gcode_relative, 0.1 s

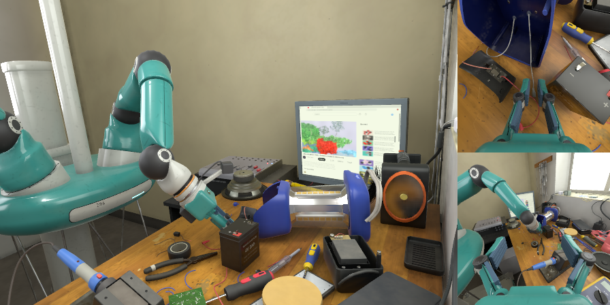R 420 -331 1023, 42 90 -7, 90 -43 -6, 96. L 607 18 779, 49 41 -77, 65 -76 0, 14. Camera 954 -471 1101, -56 80 -23, 83 56 -9

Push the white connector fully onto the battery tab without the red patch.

T2 G91 G1 X-1.8 Y-2.5 Z-0.5 A-0.7 B0.3 C2.7 S14.3
